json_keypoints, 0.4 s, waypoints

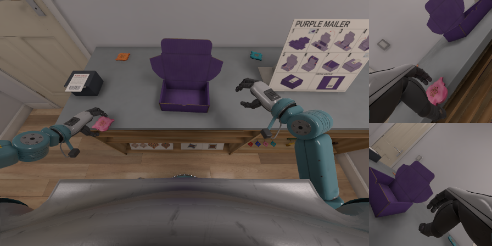R 469 -225 897, 52 24 -82, 74 34 57, 41, tips 15 19 124, 21 75 126, 4 75 125. L 404 384 778, 28 -7 -96, -93 25 -29, 76, tips 15 -2 124, 21 -92 125, 4 -92 125. Base. Head 0 63. Camera 156 0 1281, 45 0 -89, 0 -100 0
{"right": {"points": [406.7, -253.4, 994.8, 446.7, -235.2, 879.1, 491.9, -214.2, 914.0], "thumb": [15.5, 18.9, 123.9], "index": [20.6, 74.7, 125.8], "middle": [4.2, 74.7, 125.4]}, "left": {"points": [370.1, 392.2, 893.0, 359.3, 396.0, 764.3, 447.8, 372.3, 791.7], "thumb": [15.0, -1.7, 124.1], "index": [21.2, -92.3, 124.9], "middle": [4.2, -92.2, 125.1]}, "base": [0.0, 0.0, 0.000], "head": [0.000, 1.101]}

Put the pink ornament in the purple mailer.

{"right": {"points": [406.9, -253.3, 994.9, 446.7, -235.3, 879.1, 491.9, -214.1, 913.9], "thumb": [15.6, 18.9, 123.9], "index": [20.6, 74.6, 125.8]}, "left": {"points": [344.7, 398.0, 876.9, 358.2, 394.1, 748.5, 439.5, 372.1, 793.1], "thumb": [15.1, -2.1, 124.1], "index": [21.2, -92.1, 124.9], "middle": [4.2, -92.1, 125.1]}, "base": [0.0, 0.2, 0.000]}
